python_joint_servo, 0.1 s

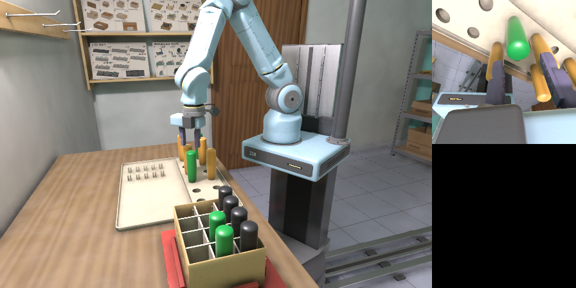R joints 30 28 28 121 -33 41 -12, 478 -52 153, 0 1 -100, 26 -97 -1, 41. Torso joints 515. Camera 996 536 427, -68 -66 -33, -69 72 -2
arm.servo_j([0.515, 0.497, 0.495, 2.109, -0.571, 0.723, -0.207])
arm.gripper.move(0.041)
torso.move(0.515)

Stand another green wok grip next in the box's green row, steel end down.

arm.servo_j([0.502, 0.515, 0.479, 2.115, -0.579, 0.697, -0.185])
